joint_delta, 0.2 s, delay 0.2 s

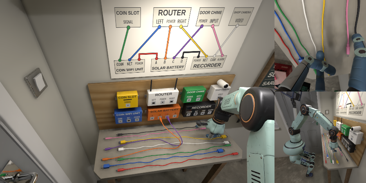R joints 30 36 86 8 48 11, 465 -284 786, 0 0 -100, 70 -71 0, 75, tips 0 29 102, 81 46 141, 13 -7 120. Torso joints 159. Base. Head -8 34. Camera 69 199 1428, 82 -11 -56, -13 -99 0

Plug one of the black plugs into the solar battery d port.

R500512512505476495501t500499500m501500498 B500500500 E500501
